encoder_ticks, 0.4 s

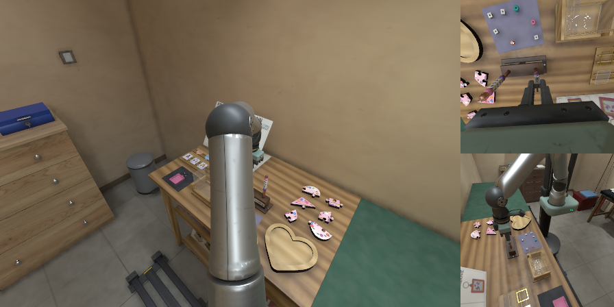R joints 43 39 -20 87 15 57 25, 366 -479 163, 0 0 -100, 100 -2 0, 12. Torso joints 512. Base. Camera -11 84 759, 52 -61 -60, -76 -65 0
2533,2493,1826,3038,2217,2692,2327,12,512,0,0,2048

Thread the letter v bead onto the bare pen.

2536,2511,1831,3050,2224,2662,2322,9,512,0,0,2048
